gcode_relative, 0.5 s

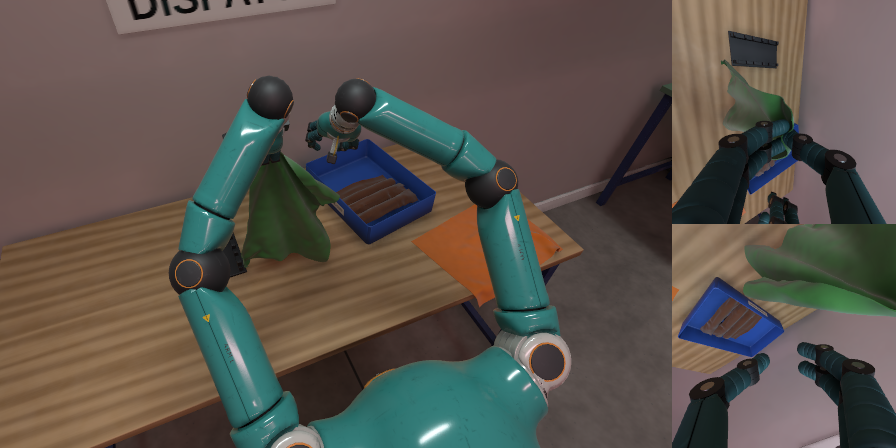R 620 -47 422, 61 -2 -79, 39 88 27, 30, tips 0 -24 146, 12 23 147, -12 23 147. L 621 101 443, 57 -1 -82, 82 0 57, 0, tips 0 6 145, 12 -2 146, -12 -3 147. Base. Camera -111 237 977, 64 -27 -72, -38 -93 1

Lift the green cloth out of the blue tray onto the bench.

T1 G91 G1 X-2.2 Y4.6 Z-18.9 A-1.6 B-2.3 C2.0 S40.4
T1 M100 (middle) 0.0 -1.4 0.0
T2 G91 G1 X-0.1 Y-10.9 Z4.2
